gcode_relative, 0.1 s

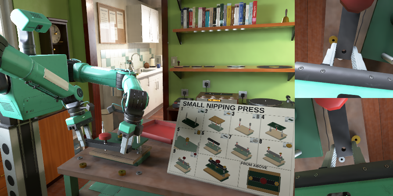R 468 -65 100, 26 3 -96, 10 -100 0, 34. L 659 -46 99, -26 -2 -96, -10 100 0, 34. Base. Camera 1169 -758 483, -49 85 -21, 87 49 -3

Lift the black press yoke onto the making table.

T1 G91 G1 X-0.2 Y-9.4 Z-14.3 A-0.2 B-0.4 C0.7 S25.2
T2 G91 G1 X0.4 Y-8.8 Z-14.4 A0.0 B0.0 C0.0 S25.0
